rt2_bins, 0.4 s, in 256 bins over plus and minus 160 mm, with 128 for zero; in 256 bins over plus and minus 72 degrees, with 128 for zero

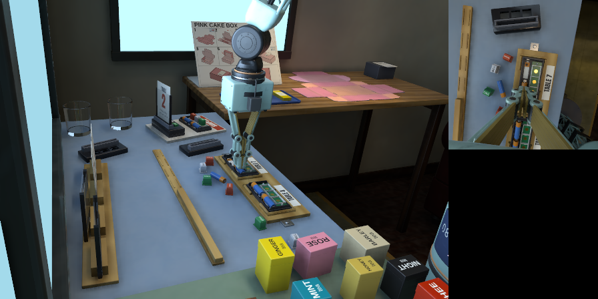R 644 -263 914, 0 0 -100, -95 -33 0, 0. Base. Camera 771 754 1402, -7 -91 -41, -100 5 7

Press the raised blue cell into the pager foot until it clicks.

0 128 128 134 128 128 128 253 128 128 128
